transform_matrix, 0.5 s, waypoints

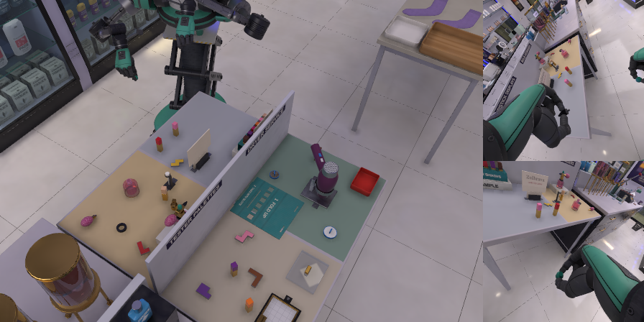R 490 -149 101, -5 25 -97, 98 17 -1, 4, tips 16 34 124, 16 60 125, 7 45 63, -10 43 57, -22 42 51. L 442 81 268, 0 0 -100, -100 -1 0, 1, tips 17 -34 106, 19 -56 107, 6 -45 62, -10 -43 56, -22 -41 51. Base. Camera 1942 544 1397, -63 -7 -78, -16 99 3
right matrix: -0.165 0.985 -0.053 0.490 0.952 0.173 0.251 -0.149 0.256 -0.009 -0.967 0.101; gripper: 0.004; thumb: 0.016 0.034 0.124; index: 0.016 0.060 0.125; middle: 0.007 0.045 0.063; ring: -0.010 0.043 0.057; little: -0.022 0.042 0.051
left matrix: 0.008 -1.000 -0.001 0.442 -1.000 -0.008 -0.004 0.081 0.004 0.001 -1.000 0.268; gripper: 0.001; thumb: 0.017 -0.034 0.106; index: 0.019 -0.056 0.107; middle: 0.006 -0.045 0.062; ring: -0.010 -0.043 0.056; little: -0.022 -0.041 0.051
base: 0.000 0.000 0.000

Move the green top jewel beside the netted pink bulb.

right matrix: -0.165 0.985 -0.052 0.489 0.953 0.173 0.250 -0.149 0.256 -0.008 -0.967 0.102; gripper: 0.001; thumb: 0.016 0.040 0.122; index: 0.017 0.052 0.123; ring: -0.010 0.042 0.056; little: -0.021 0.041 0.051
left matrix: 0.008 -1.000 0.000 0.441 -1.000 -0.008 -0.005 0.082 0.005 0.000 -1.000 0.269; gripper: 0.000; thumb: 0.019 -0.041 0.103; index: 0.020 -0.050 0.104; ring: -0.010 -0.042 0.056; little: -0.021 -0.041 0.052
base: 0.004 -0.020 0.016
